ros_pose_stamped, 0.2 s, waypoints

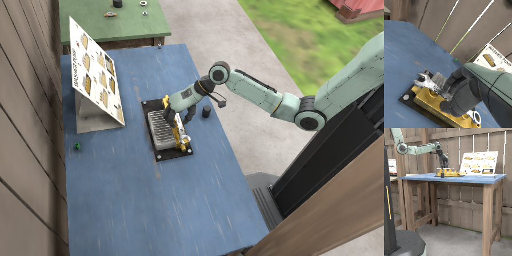R 542 -259 947, 6 -1 -100, 100 -2 6, 30, tips 19 31 149, 31 80 150, 8 81 150, -13 48 80. Base. Camera 788 372 1817, -26 -54 -80, -95 30 11
pose: {position: {x: 0.5419, y: -0.2586, z: 0.9475}, orientation: {x: 0.714, y: 0.700, z: 0.018, w: 0.022}}
gripper: {position: 0.0301}
thumb: {thumb_x: 0.0194, thumb_y: 0.0313, thumb_z: 0.1488}
index: {index_x: 0.0305, index_y: 0.0801, index_z: 0.1499}
middle: {middle_x: 0.0082, middle_y: 0.0808, middle_z: 0.1497}
ring: {ring_x: -0.0133, ring_y: 0.0483, ring_z: 0.0800}
base: {forward: 0.0000, left: 0.0000, turn_left: 0.000}

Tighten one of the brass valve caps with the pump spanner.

pose: {position: {x: 0.5420, y: -0.2587, z: 0.9477}, orientation: {x: 0.713, y: 0.700, z: 0.018, w: 0.023}}
gripper: {position: 0.0289}
thumb: {thumb_x: 0.0195, thumb_y: 0.0331, thumb_z: 0.1489}
index: {index_x: 0.0305, index_y: 0.0787, index_z: 0.1499}
middle: {middle_x: 0.0080, middle_y: 0.0795, middle_z: 0.1497}
ring: {ring_x: -0.0133, ring_y: 0.0484, ring_z: 0.0794}
base: {forward: 0.0001, left: 0.0000, turn_left: 0.000}
